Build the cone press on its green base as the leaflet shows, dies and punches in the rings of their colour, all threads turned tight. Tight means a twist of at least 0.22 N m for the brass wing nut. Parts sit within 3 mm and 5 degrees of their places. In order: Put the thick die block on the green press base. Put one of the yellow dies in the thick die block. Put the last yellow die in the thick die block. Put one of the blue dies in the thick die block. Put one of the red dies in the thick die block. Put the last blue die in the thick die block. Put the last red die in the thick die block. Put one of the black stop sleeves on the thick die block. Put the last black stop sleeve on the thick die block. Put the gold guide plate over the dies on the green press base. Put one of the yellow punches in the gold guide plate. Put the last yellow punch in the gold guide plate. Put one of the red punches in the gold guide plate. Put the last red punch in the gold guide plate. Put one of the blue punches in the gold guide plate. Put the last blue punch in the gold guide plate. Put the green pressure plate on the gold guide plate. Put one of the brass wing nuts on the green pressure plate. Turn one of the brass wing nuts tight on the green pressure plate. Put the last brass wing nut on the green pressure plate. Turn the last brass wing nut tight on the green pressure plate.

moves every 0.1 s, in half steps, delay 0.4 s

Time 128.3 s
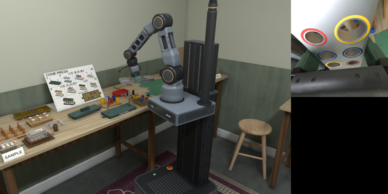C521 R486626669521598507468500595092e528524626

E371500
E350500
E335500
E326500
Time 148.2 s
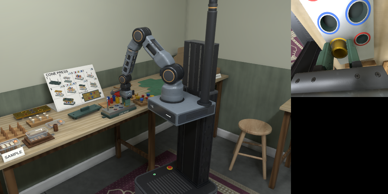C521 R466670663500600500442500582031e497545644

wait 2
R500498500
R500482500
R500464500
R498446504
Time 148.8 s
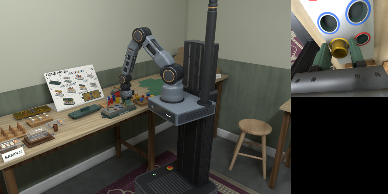C521 R466670663500600500442500582041e497545644

R493436511
R480422530
R469416552
R454432578
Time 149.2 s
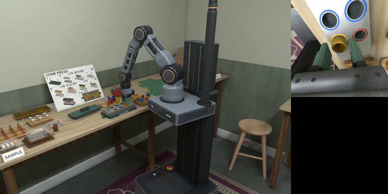C521 R466665663500600500442500582041e499543643

R445460596
R438498603
R440532599
R453564580
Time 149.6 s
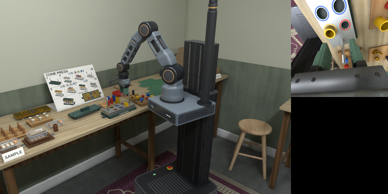C521 R461648670500600500442500582041e507536639

R466580557
R480574530
R491558512
R500534503
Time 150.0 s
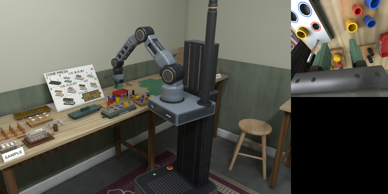C521 R448651692500600499442501582041e499549652

hold
R500504500
hold
R500504500500502500500
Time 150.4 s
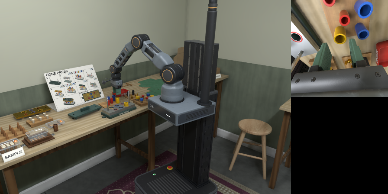C521 R445662697500600500442500582041e494557656

R501516502
R500532503
R500544503
R500544500
R500534500
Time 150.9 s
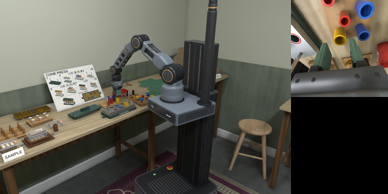C521 R445663697500600500443500582041e494558657

R500524500
R500514500
hold
hold
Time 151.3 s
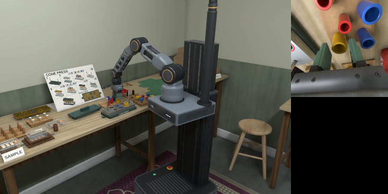C521 R445671697500600500443500582041e492562659

hold
R500502500500500500460
hold
hold
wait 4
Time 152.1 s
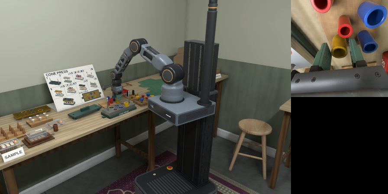C521 R445673697500600500443500582041e491564659

hold
R500494500
R500480500
R499462496
R497446487
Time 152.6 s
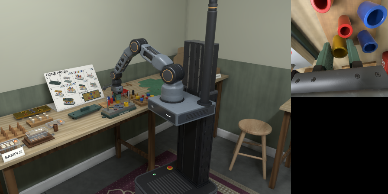C521 R445673697500600500443500582031e491564659

R495438461500502500500
R488436423500504500500
R485450390500504500500
R481472371499504498500
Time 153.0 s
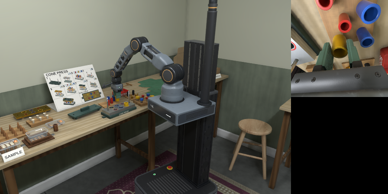C521 R445668697500600500443500582031e492561658

R481500368499506498500
R483520374
R487534399498504501500
R491542433
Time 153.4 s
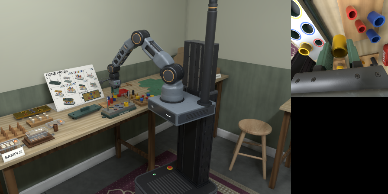C521 R443656679499600501445499583031e495550648

R496536468
R499520488
hold
hold
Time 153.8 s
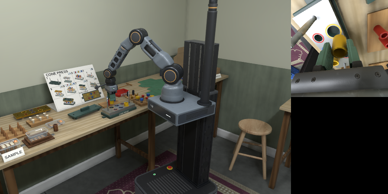C521 R440659656500600500448500585031e492546637

hold
R500504500
R500508500
R500512500
R500512500
R500512500
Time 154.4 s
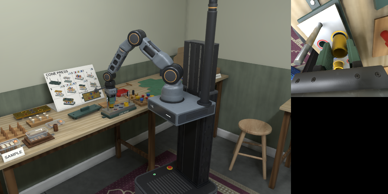C521 R440663653500600500448500585031e489548635

R500512500
R500512500
R500512500
R500512500
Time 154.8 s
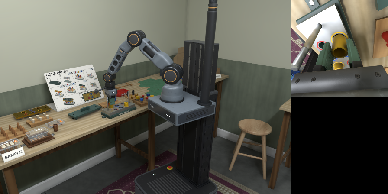C521 R440665653500600500448500585031e488549636

R500512500
R500512500
R500512500
R500512500
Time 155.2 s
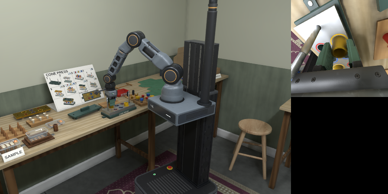C521 R440667653500600500448500585031e488550636

R500512500
R500510500
hold
hold
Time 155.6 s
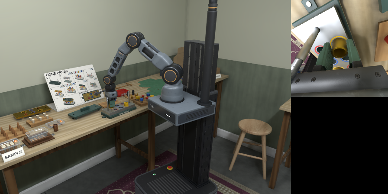C521 R440669653500600500448500585031e486552637

R500502500
hold
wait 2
R500502500500500500510
R500502500500500500509
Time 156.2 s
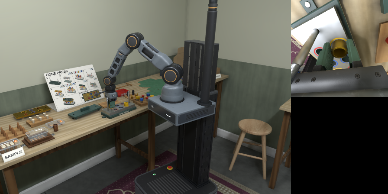C521 R440670653500600500448500585031e486553637

R500504500
hold
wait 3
R500500500
R500494500
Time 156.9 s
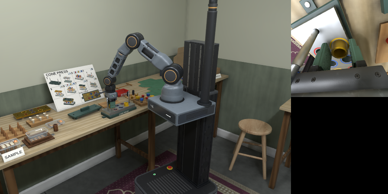C521 R440670653500600500448500585040e486553637

R500478500
R500466510
R499466534500502500500
R497474565
R496482602502504499500
R495488628502508499500
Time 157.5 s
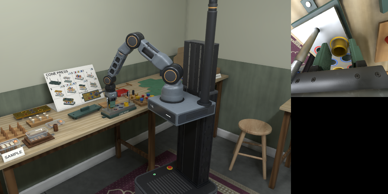C521 R440668653500600500448500585040e487551636

R493494642500510500500
R493498642500508500500
R494502636502506499500
R496508619502506499500
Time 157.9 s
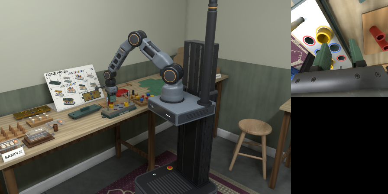C521 R439662666500600500449500586040e490550641

R496514589
R497514555
R498510524
hold
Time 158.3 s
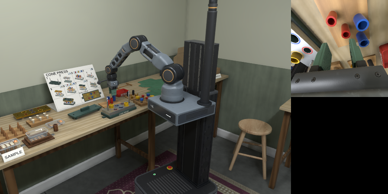C521 R437661698500600500455500589040e491563658

hold
hold
R499502498500502500500
R499506498500502500496
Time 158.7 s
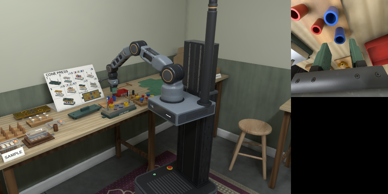C521 R437663708501600500456500590040e491568662

R497520500
R497534500
R500544500
R500540500
R500532500
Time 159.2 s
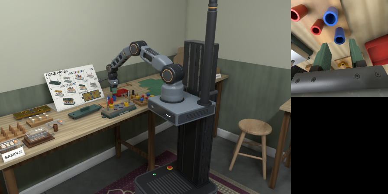C521 R437663708500600500457500590040e491569662

R500520500
R502512499
hold
R500502500
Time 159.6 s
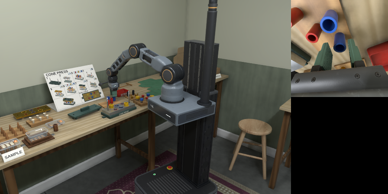C521 R437671708501600500457500590036e489574663

hold
R500502500500500500464
hold
hold
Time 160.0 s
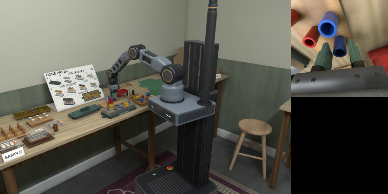C521 R437673708500600500457500590036e489575663

hold
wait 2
R500496500
R500482500
R500464497
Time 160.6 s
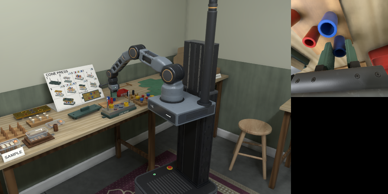C521 R437673708500600500457500590026e489575663

R501448492
R508434474
R520426441
R535432407500498500500
R543456383
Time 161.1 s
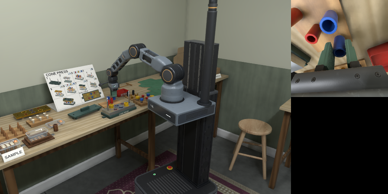C521 R437669708500600500457500590026e489572663

R546482370
R547504365499498498500
R547520368
R546534376
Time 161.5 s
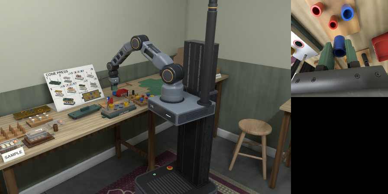C521 R441655697500600501456499590026e494556655

R539544397497498500500
R526546429
R515540461
R505524484500500500500
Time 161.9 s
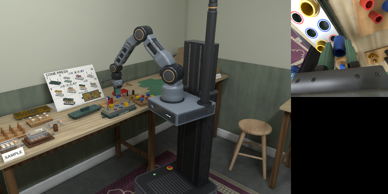C521 R450654670500600501455499589026e499542641

hold
hold
hold
hold
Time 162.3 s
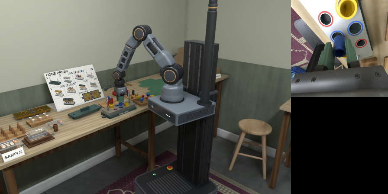C521 R457662654500600500454500589026e497541636

R501506502
R501510502
R501512502
R500512500
R500512500
R500512500
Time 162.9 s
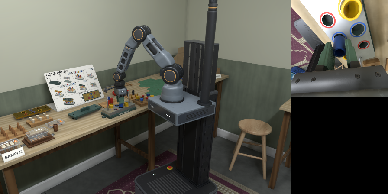C521 R457663654500600500454500589026e496542636

R500514500
R500512500
R500512500
R500512500
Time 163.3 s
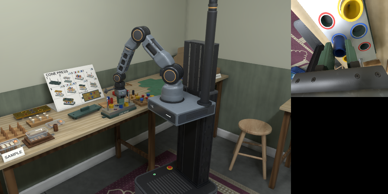C521 R457665654500600500454500589026e495543637

R500512500
R500512500
R500512500
R500510500
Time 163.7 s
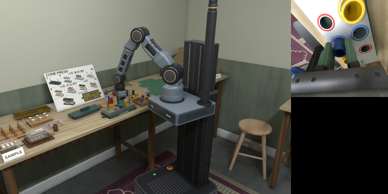C521 R457667654500600500454500589026e494545637

R500506500
hold
hold
R500504500500500500510
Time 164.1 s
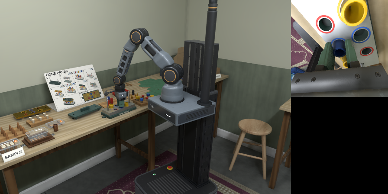C521 R457670654500600500454500589026e493546638

R500502500500500500509
hold
hold
hold
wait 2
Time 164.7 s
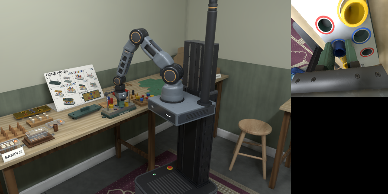C521 R457670654500600500454500589026e492546638

hold
R499494498
R499478498
R496466505500502500500
R485466519500510500500
R467474536500522500500
R447482556500538500500
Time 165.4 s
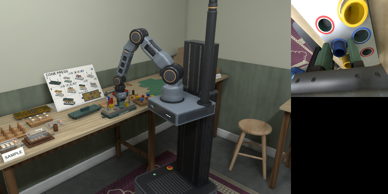C521 R457670654500600500454500589035e493546638

R435488573500554500500
R427494582500566500500
R427498582500568500500
R430504577501560502500
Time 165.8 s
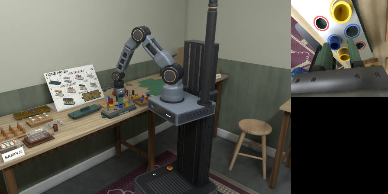C521 R454663657500600500461500592035e495543638

R440508567501548502500
R457514549501530502500
R472514529501516502500
hold
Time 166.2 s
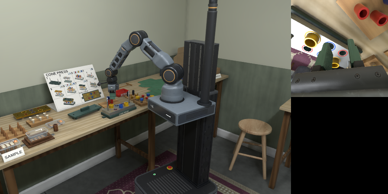C521 R439661673501600500503500600035e491552645

R497504502500502500500
hold
hold
R501518502500500500496
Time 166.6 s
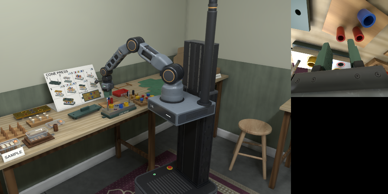C521 R429662684500600500528500596035e486561650

R502534503
R501544502
R500542500
R500536500
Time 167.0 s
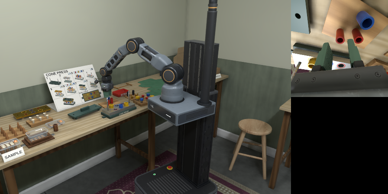C521 R429663684500600500529500596035e486562650

R500526500
R500514500
hold
hold
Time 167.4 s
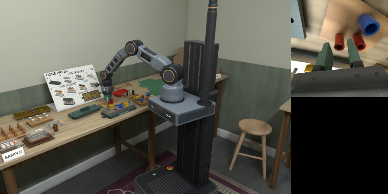C521 R429670685500600500529500596031e484566652

hold
R500502500500500500469
hold
hold
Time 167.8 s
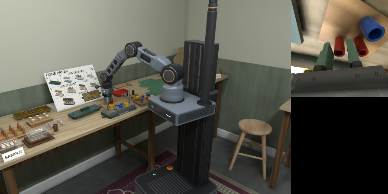C521 R429673685500600500529500596031e483569652

hold
hold
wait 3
R500494500
R500480500
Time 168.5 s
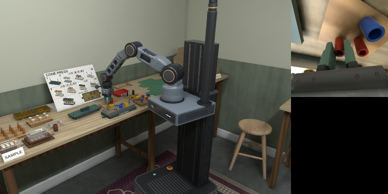C521 R429673685500600500529500596021e483569652

R503464498
R508454497
R524444489
R547436476500502500500
R573442464
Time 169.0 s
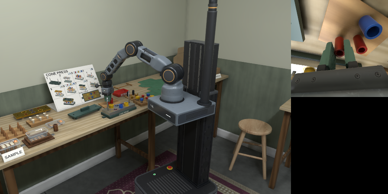C521 R429669685500600500529500596021e484566651

R591460455500504500500
R596490454
R587520458499502498500
R562540469499502498500
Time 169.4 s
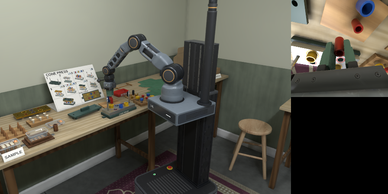C521 R436658681499600500530500595021e489556649

R535546483
R515536493
R504520499
R500506500
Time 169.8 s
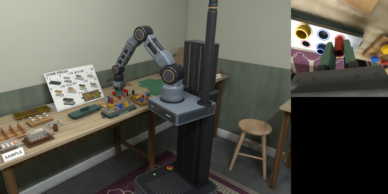C521 R455658672500600500532500595021e499543644

hold
hold
R500504500
R500506500
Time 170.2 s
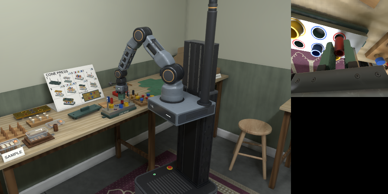C521 R457663671500600500532500595021e498545645

R497510500
R497512500
R500512500
R500512500
R500512500
R500512500
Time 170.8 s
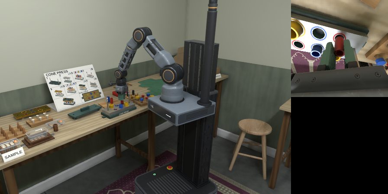C521 R457664671500600500532500595021e497545645

R500512500
R500512500
R500512500
R500512500
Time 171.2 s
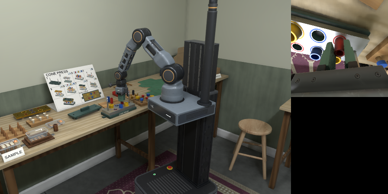C521 R457666671500600500532500595021e496547646

R500512500
R500512500
R500510500
R500506500
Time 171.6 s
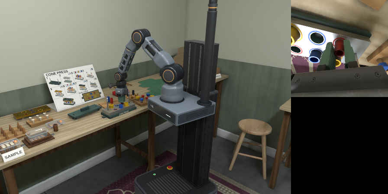C521 R457668671500600500532500595021e495548647

hold
hold
R500502500500500500515
hold
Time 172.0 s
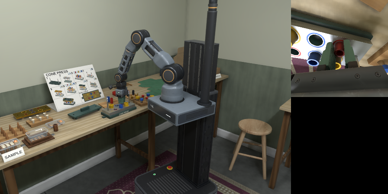C521 R457670671500600500532500595021e494549647

hold
hold
hold
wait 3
R500490500
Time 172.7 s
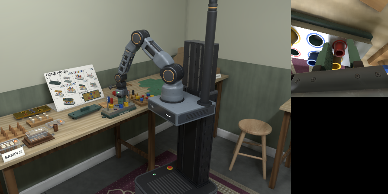C521 R457670671500600500532500595036e494549647

R500474500
R493464508500502500500
R482470519500504500500
R459476539500510500500
R438484558500518500500
R425488573500524500500
